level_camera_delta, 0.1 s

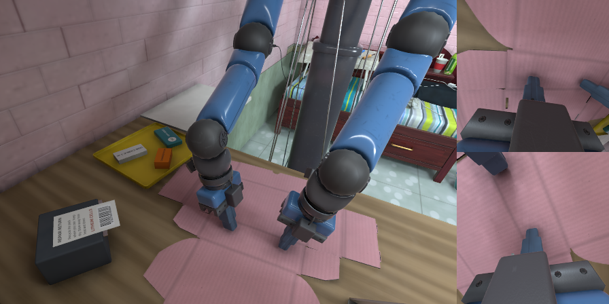R 25 481 389, 24 97 -9, -58 7 -81, 0. L 146 480 345, -24 97 9, -90 -25 35, 0. Base. Camera 1300, 3 58 81, 100 -5 0

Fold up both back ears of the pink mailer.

R496492502500500501500 L503493498500500500501 B500500500
